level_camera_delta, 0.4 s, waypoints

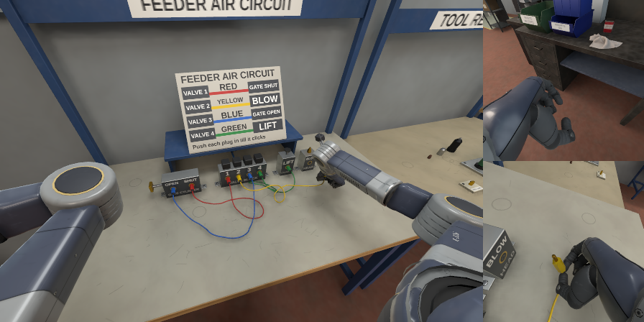R 338 566 570, -18 93 31, 98 15 12, 0, tips 17 38 106, 19 54 108, 7 45 63, -10 43 56, -22 42 51. L -664 360 7, -47 87 17, 35 0 94, 15, tips 17 -26 106, 17 -68 107, 7 -44 74, -10 -41 66, -21 -39 59. Base. Camera 602, 0 63 78, 100 0 0

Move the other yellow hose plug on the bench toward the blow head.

R508524468488499488501t501505498i501496498r500500500l500500500 L500500500500500500501t500501501i500501500m500500500r500500500l500500500 B500500500
